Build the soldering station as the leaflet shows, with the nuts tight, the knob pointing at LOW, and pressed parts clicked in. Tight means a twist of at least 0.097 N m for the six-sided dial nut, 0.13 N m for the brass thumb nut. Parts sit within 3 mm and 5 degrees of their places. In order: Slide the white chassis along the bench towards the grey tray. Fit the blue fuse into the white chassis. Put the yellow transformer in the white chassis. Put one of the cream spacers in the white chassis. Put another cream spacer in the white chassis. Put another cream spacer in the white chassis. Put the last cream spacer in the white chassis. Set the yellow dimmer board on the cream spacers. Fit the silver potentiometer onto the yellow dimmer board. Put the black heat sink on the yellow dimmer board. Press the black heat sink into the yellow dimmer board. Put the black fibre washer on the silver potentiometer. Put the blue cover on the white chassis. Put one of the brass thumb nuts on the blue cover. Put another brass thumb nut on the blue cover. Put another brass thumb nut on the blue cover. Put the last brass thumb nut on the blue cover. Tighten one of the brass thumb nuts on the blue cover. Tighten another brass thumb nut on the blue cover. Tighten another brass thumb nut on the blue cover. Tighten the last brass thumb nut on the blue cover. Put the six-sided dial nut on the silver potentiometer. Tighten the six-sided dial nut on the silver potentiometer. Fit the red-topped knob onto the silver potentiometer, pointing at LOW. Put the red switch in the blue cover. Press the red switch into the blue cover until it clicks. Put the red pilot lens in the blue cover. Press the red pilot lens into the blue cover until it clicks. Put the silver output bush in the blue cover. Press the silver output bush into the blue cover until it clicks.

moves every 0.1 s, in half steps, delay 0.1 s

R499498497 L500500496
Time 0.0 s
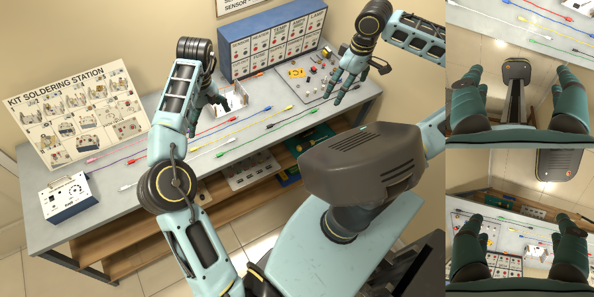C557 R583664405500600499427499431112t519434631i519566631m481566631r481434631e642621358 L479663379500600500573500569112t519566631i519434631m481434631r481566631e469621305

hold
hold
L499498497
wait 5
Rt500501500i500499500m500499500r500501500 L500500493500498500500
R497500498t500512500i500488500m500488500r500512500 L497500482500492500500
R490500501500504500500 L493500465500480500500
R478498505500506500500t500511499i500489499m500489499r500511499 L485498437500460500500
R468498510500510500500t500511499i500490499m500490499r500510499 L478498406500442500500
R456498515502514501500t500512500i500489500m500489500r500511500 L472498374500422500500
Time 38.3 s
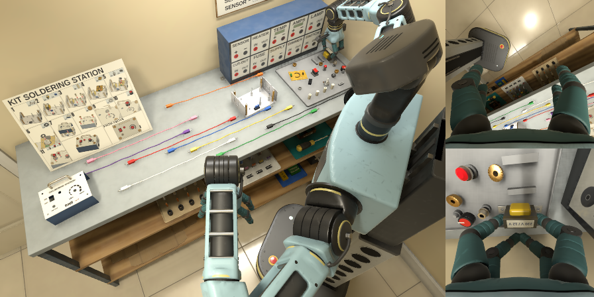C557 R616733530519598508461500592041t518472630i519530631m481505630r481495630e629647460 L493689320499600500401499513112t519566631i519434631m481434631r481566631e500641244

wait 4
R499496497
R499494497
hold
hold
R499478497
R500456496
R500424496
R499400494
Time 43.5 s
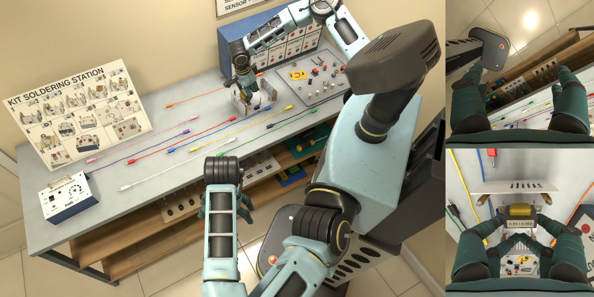C557 R515725462518598511449500586041t518472630i519530631m481505630r481495630e572632458 L493689319499600500401500513112t519566631i519434631m481434631r481566631e500641244

R503510495501498503500
R503512495
R503512495
R502512497
R502512497
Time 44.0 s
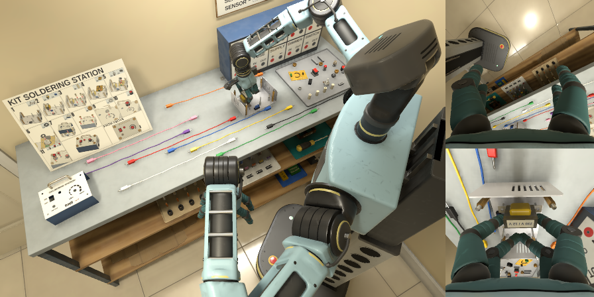C557 R515727461517598511449499586041t518472630i519530631m481505630r481495630e571633458 L493689319499600500401499513112t519566631i519434631m481434631r481566631e500641244

R501512498
R501512498
R501512498
R503512499
R503512499
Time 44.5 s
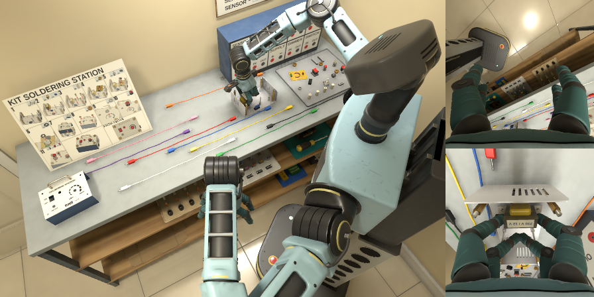C557 R515730461517598511449499586041t518472630i519530631m481505630r481495630e570634458 L493689319499600500401499513112t519566631i519434631m481434631r481566631e500641244

R501510498
R501506498
hold
hold
Rt500519494i500468488m500474483r500526483
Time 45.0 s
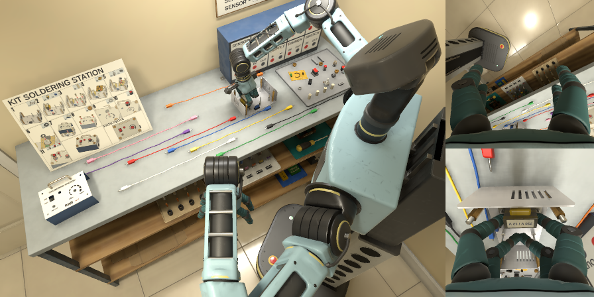C557 R515732461517598511449499586041t518472630i519530631m481505630r481495630e569635458 L493689320499600500401499513112t519566631i519434631m481434631r481566631e500641244

R501500498t500510498i500484496m500487493r500513493
Rt500499500i500501500m500501500r500499500
Rt500498500i500502500m500502500r500498500
R503500499t500496500i500504500m500504500r500496500
Rt500488500i500511500m500518500r500482500
Rt500487501i500512500m500526501r500474501
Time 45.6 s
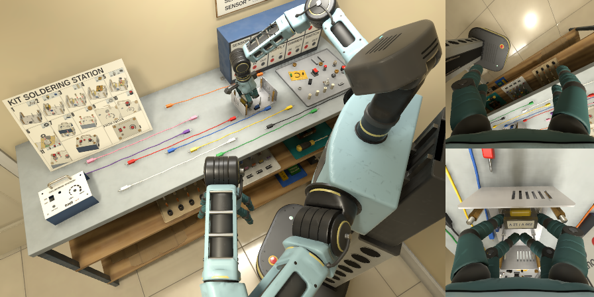C557 R515732461517598511449499586047t518470630i519533631m481508630r481492630e569635458 L493689319499600500401499513112t519566631i519434631m481434631r481566631e500641244

Rt501494501i500506501m500523501r500477501
Rt501503500i500498500r500485500
Rt500506500i500493500m500507500
hold
Rt500502500
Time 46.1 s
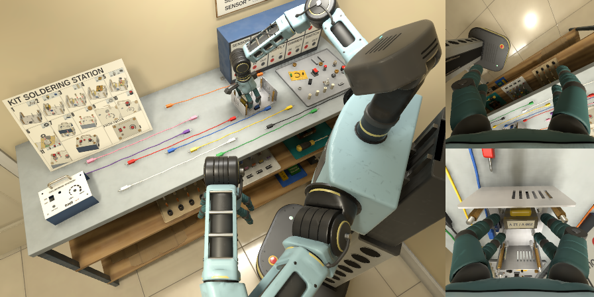C557 R515732461517598511449499586060t519463631i519539631m481533631r481466631e569635458 L493689319499600500401499513112t519566631i519434631m481434631r481566631e500641244

hold
R501488498
R501470498
R507446500500498500500
R516426501500494500500
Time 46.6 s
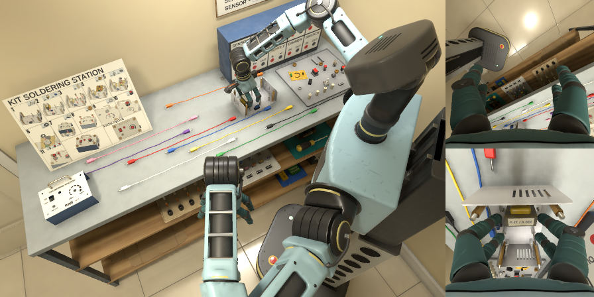C557 R515730461517598511448499586055t519465631i519536631m481535631r481465631e570635458 L492689319499600500401500513112t519566631i519434631m481434631r481566631e500641244

R543426506499482502500
R577440513497468505500t500501500i500499500m500499500r500501500
R618462519493452507500t500512500i500488500m500488500r500512500
R652480524490438508500
R651492519490436508500t500512500i500488500m500488500r500512500
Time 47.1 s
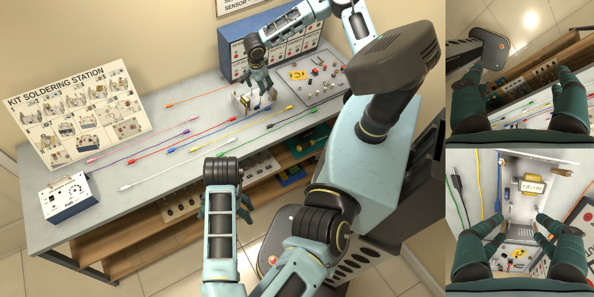C557 R528718463512599512434499575043t519471631i519531631m481530631r481470631e586629461 L492689319500600500401500513112t519566631i519434631m481434631r481566631e500641244

R627500511490444505500t500502500i500497500m500497500r500502500
R598502505492454502500t500507498i500489497m500489497r500511497
R577504501493460500500t500504500i500495500m500495500r500505500e622708477
R571504499494462501500m500497500e597724454
R585506503492460502500t500504499i500493498m500493498r500507498e585704428
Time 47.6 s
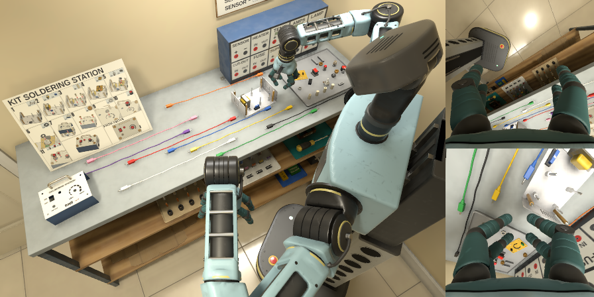C557 R550717466503600508412499547021t519481630i519519630m481518630r481482630e623651463 L493689319500600500401500513112t519566631i519434631m481434631r481566631e500641244

R619508513490450501500t500501500i500500501m500500501r500500501e596646402
R645516520491444499500m500501501r500499501e607592388
R647538521492446497500i500503501e603554387
R625554519493454496500
R586562513496470495500t500499500m500501500
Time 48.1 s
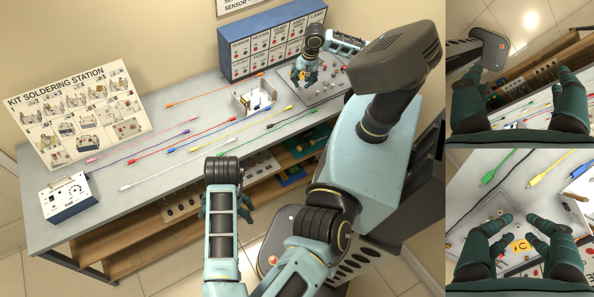C557 R572721468498600501401498514019t519482631i519518631m481517631r481482631e642682445 L493689319499600500401500513112t519566631i519434631m481434631r481566631e500641244

R550554507498482496500
R524536503
hold
hold
hold
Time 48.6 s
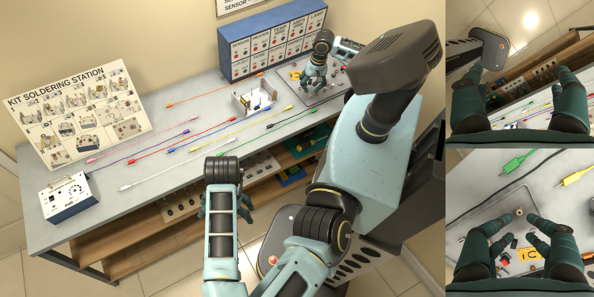C557 R580729470499600500400499503021t519481631i519519631m481518631r481482631e649684436 L493689320499600500401500513112t519566631i519434631m481434631r481566631e500641244

hold
R501512498
R499524497
R499536497501500498500
R500536500
R501526498
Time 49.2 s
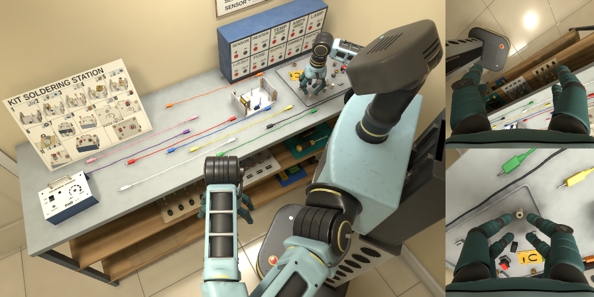C557 R580733470500600500400500503021t519481631i519519631m481518631r481482631e649684436 L493689320499600500401499513112t519566631i519434631m481434631r481566631e500641244

R501514498
R501506498
Rt500504500i500495500m500495500r500505500
hold
Rt500504500m500495500r500505500
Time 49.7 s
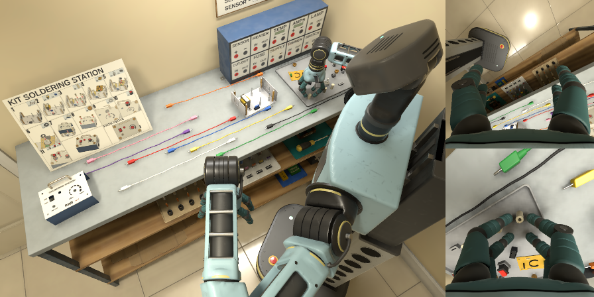C557 R580736470501600500400501503019t519482631i519518631m481517631r481483631e649685436 L493689320499600500401499513112t519566631i519434631m481434631r481566631e500641244

Rt500504500i500495500m500495500r500505500
Rt500504500i500495500m500495500r500505500
Rt500504500i500495500m500495500r500505500
Rt500499500i500501500m500495500r500505500
Rm500495500r500505500
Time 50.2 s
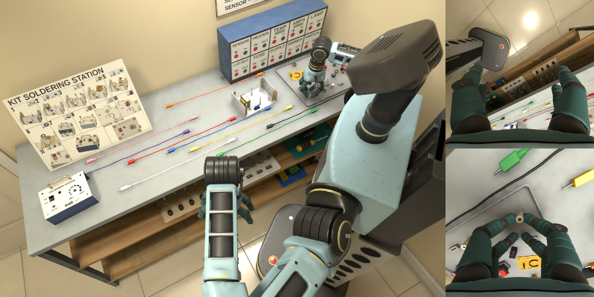C557 R580736470500600500400500503009t519487631i519512632m481510631r481490631e649685436 L493689320499600500401499513112t519566631i519434631m481434631r481566631e500641244

Rt500504499i500493498m500496498r500504498
Rt500510496i500485494m500490494r500511494
Rt500514494i500479490m500483490r500517490
Ri500480490
hold
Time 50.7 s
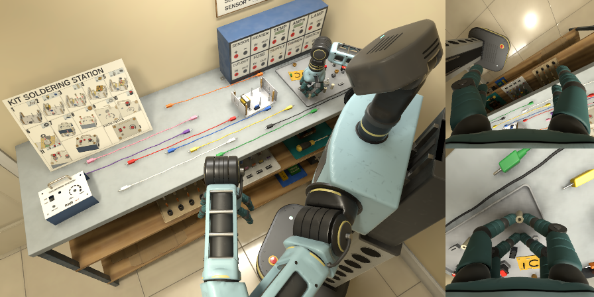C557 R580736470500600500400500503006t519489630i519511631m481506630r481495630e649685436 L493689320499600500401499513112t519566631i519434631m481434631r481566631e500641244

hold
R501478498
R501456498
R497426498
R486406496502496501500
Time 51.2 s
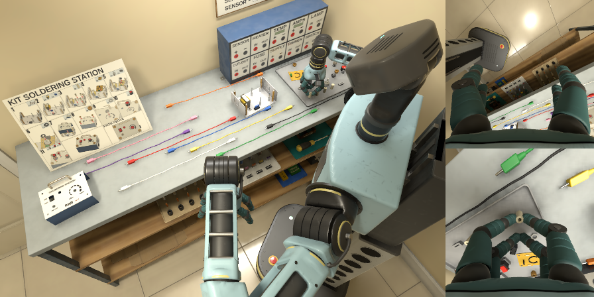C557 R580732470500600500400500503005t519489630i519511631m481506630r481495630e649685436 L493689320499600500401499513112t519566631i519434631m481434631r481566631e500641244

R455402493500490500500
R418412489500480500500e446448587
R372440482500468500500e418410616
R341466476500460500500e392358628
R321484473500456500500e357302620
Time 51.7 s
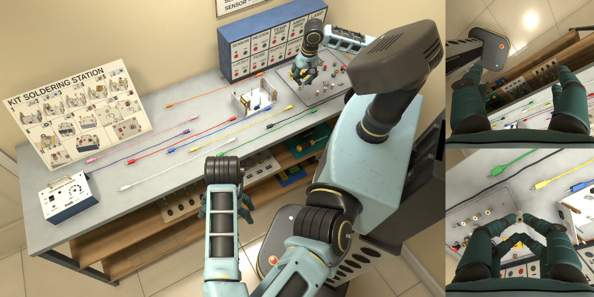C557 R566716468500600501400500491005t519489630i519511631m481506630r481495630e641678448 L493689320499600500401499513112t519566631i519434631m481434631r481566631e500641244

R318494474500456500500e322278589
R329502476499460502500
R346512475500464504500
R383524476499472506500
R423532483499480506500
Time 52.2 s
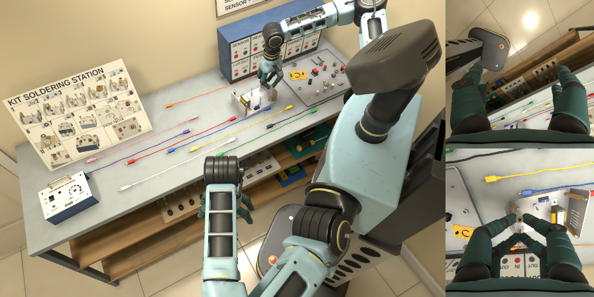C557 R533716464502600501407502464005t519489630i519511631m481506630r481495630e608640466 L492689320499600500401499513112t519566631i519434631m481434631r481566631e500641244

R459528491
hold
hold
hold
hold
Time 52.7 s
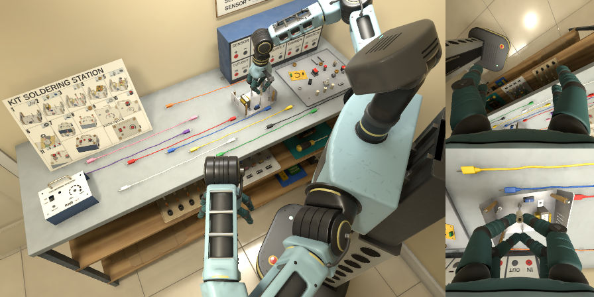C557 R525720462500600500409500458005t519489630i519511631m481506630r481495630e597637465 L493689319499600500401499513112t519566631i519434631m481434631r481566631e500641244

hold
R503500499
R503504499
R503508499499500502500
R504512498496500502500
R504512498e500500500
R503510499498500503500e497494498
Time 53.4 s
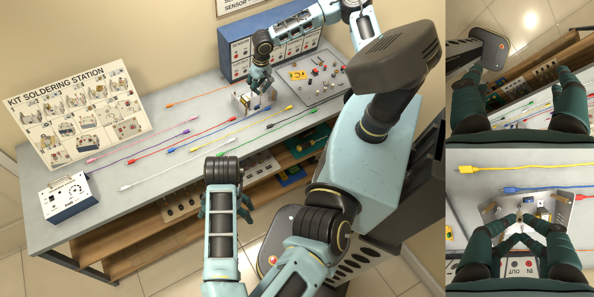C557 R525721462499600499409499458005t519489630i519511631m481506630r481495630e597637465 L493689319499600500401499513112t519566631i519434631m481434631r481566631e500641244

R503508499e495490497
R503510499
R503512499
R503512499
R501514498
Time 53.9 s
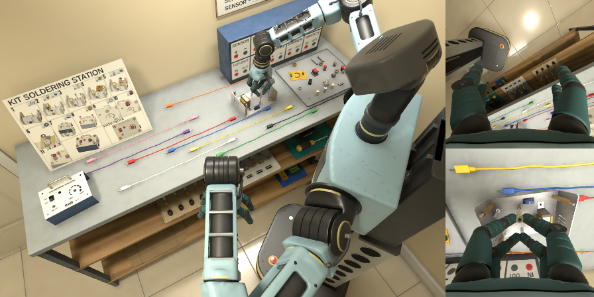C557 R525724462497600498409497458005t519489630i519511631m481506630r481495630e596636465 L493689319499600500401499513112t519566631i519434631m481434631r481566631e500641244

R501514498
R501514498
R503514499
R503514499
R503514499e487500499
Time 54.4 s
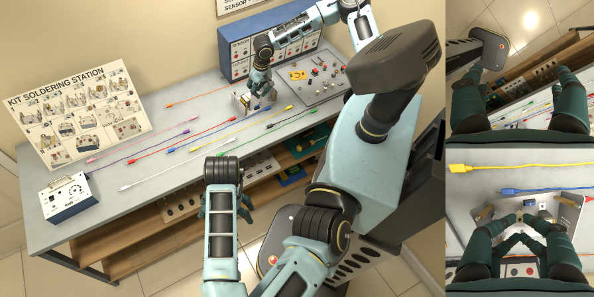C557 R525727462497600498409497458005t519489630i519511631m481506630r481495630e595637465 L493689319499600500401499513112t519566631i519434631m481434631r481566631e500641244

R501514498e483494497
R501514498e483492497
R501514498e483494497
R501514498e488494497
R503512499
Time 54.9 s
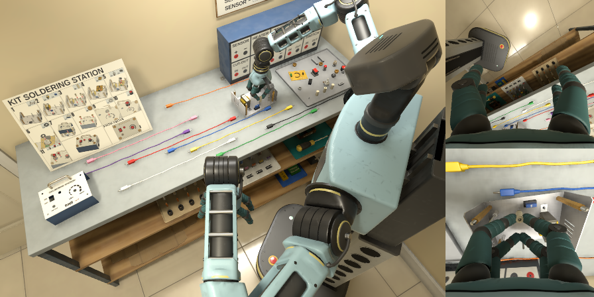C557 R525730462497600498409497458005t519489630i519511631m481506630r481495630e593636465 L493689319499600500401499513112t519566631i519434631m481434631r481566631e500641244

R503508499
R503506499
hold
hold
Rt500510496i500481491m500486492r500514492
Rt500505499i500491497m500493497r500507497
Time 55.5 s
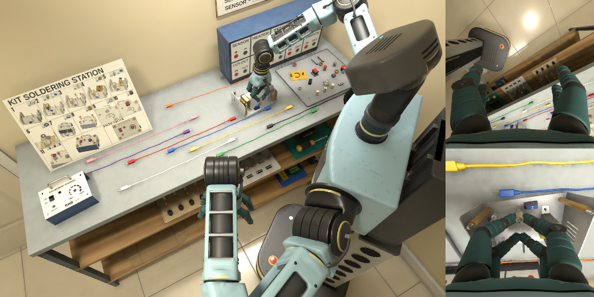C557 R525732462497600498409497458006t519489630i519511631m481506630r481495630e592636465 L493689319499600500401499513112t519566631i519434631m481434631r481566631e500641244

Rt500499500i500501500m500501500r500499500
Rt500498500i500503500m500503500r500497500
Rt500496500i500505500m500504500r500496500
Rt500496500m500504500r500496500
R501500498500500500500m500506500r500495500
R501498498t500499500m500506500r500494500
Ri500501500m500505501r500494501
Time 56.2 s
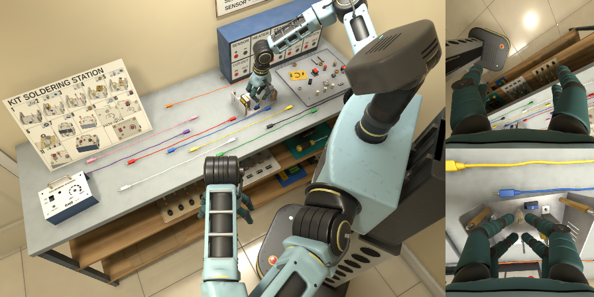C557 R525732462498600498409497458016t519484631i519516631m481511630r481489630e592636465 L493689320499600500401499513112t519566631i519434631m481434631r481566631e500641244

R502484501
R503466499
R507442500m500501500
R516420501500502500500t500498501i500502500m500503500r500498500
R542420508500508500500r500498500
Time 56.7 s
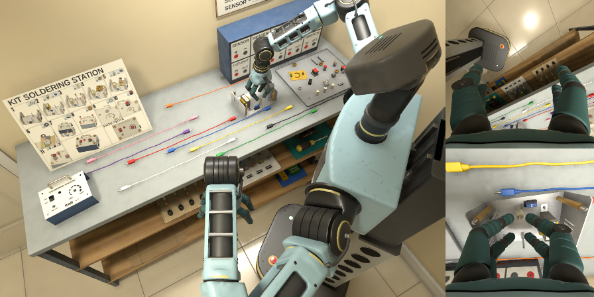C557 R526728462497600498409497458017t519484631i519517631m481516631r481484631e594635464 L493689320499600500401500513112t519566631i519434631m481434631r481566631e500641244

R576434514501516498500m500502500
R599458519501522498500t500499500
R609478521499524497500
R607492517499522497500
R609500514499522497500e618722462
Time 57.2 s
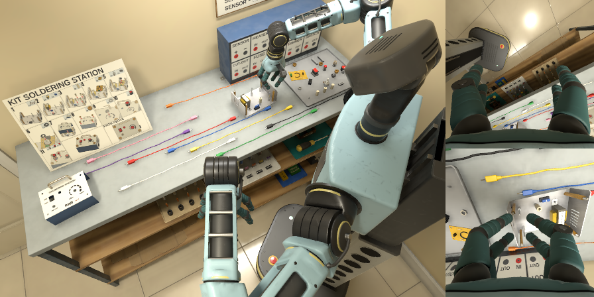C557 R539716466497600499405497468020t519482631i519518631m481518631r481482631e615640464 L493689319500600500401500513112t519566631i519434631m481434631r481566631e500641244

R631504516499526497500e609736424
R666506528500536496500e614678392
R690510536503542492500e617614377
R690522536504542490500e606570375
R665546530504536490500e584544387
